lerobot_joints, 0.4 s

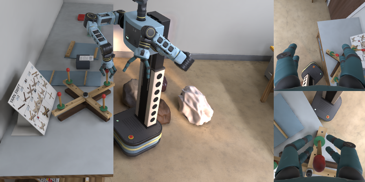R joints 98 -1 -104 90 -75 81 148, 352 76 168, -13 -7 -99, -49 87 0, 34, tips 19 -25 131, 19 25 131, -19 25 131, -19 -25 131. L joints 140 91 -99 114 -97 110 -23, 402 471 435, 42 24 -88, 73 -67 16, 112, tips 19 66 131, 19 -66 131, -19 -66 131, -19 66 131. Torso joints 756. Base. Camera 1086 1384 1196, -48 -63 -61, -83 56 7
{"right_j1.pos": 97.7, "right_j2.pos": -0.6, "right_j3.pos": -103.6, "right_j4.pos": 89.8, "right_j5.pos": -74.9, "right_j6.pos": 80.8, "right_j7.pos": 148.1, "right_grip.pos": 31, "right_thumb_x.pos": 18.7, "right_thumb_y.pos": -25.1, "right_thumb_z.pos": 131.1, "right_index_x.pos": 18.6, "right_index_y.pos": 25.2, "right_index_z.pos": 131.2, "right_middle_x.pos": -18.6, "right_middle_y.pos": 25.2, "right_middle_z.pos": 131.3, "right_ring_x.pos": -18.6, "right_ring_y.pos": -25.2, "right_ring_z.pos": 131.3, "left_j1.pos": 140.1, "left_j2.pos": 91.0, "left_j3.pos": -99.0, "left_j4.pos": 114.4, "left_j5.pos": -97.4, "left_j6.pos": 109.6, "left_j7.pos": -23.1, "left_grip.pos": 100, "left_thumb_x.pos": 18.6, "left_thumb_y.pos": 66.1, "left_thumb_z.pos": 131.0, "left_index_x.pos": 18.6, "left_index_y.pos": -66.1, "left_index_z.pos": 131.1, "left_middle_x.pos": -18.6, "left_middle_y.pos": -66.1, "left_middle_z.pos": 131.1, "left_ring_x.pos": -18.6, "left_ring_y.pos": 66.1, "left_ring_z.pos": 131.0, "t1.pos": 755.8, "forward.pos": 0.0, "left.pos": 0.0, "turn_left.pos": 0.0}

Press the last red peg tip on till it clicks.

{"right_j1.pos": 96.3, "right_j2.pos": -0.5, "right_j3.pos": -105.6, "right_j4.pos": 90.8, "right_j5.pos": -77.6, "right_j6.pos": 77.9, "right_j7.pos": 149.0, "right_grip.pos": 16, "right_thumb_x.pos": 18.7, "right_thumb_y.pos": -16.3, "right_thumb_z.pos": 131.1, "right_index_x.pos": 18.6, "right_index_y.pos": 16.8, "right_index_z.pos": 131.2, "right_middle_x.pos": -18.6, "right_middle_y.pos": 16.8, "right_middle_z.pos": 131.2, "right_ring_x.pos": -18.6, "right_ring_y.pos": -15.2, "right_ring_z.pos": 131.3, "left_j1.pos": 140.1, "left_j2.pos": 91.0, "left_j3.pos": -99.0, "left_j4.pos": 114.4, "left_j5.pos": -97.4, "left_j6.pos": 109.6, "left_j7.pos": -23.1, "left_grip.pos": 100, "left_thumb_x.pos": 18.6, "left_thumb_y.pos": 66.1, "left_thumb_z.pos": 131.0, "left_index_x.pos": 18.6, "left_index_y.pos": -66.1, "left_index_z.pos": 131.1, "left_middle_x.pos": -18.6, "left_middle_y.pos": -66.1, "left_middle_z.pos": 131.1, "left_ring_x.pos": -18.6, "left_ring_y.pos": 66.1, "left_ring_z.pos": 131.0, "t1.pos": 755.8, "forward.pos": -0.1, "left.pos": 0.2, "turn_left.pos": 0.0}
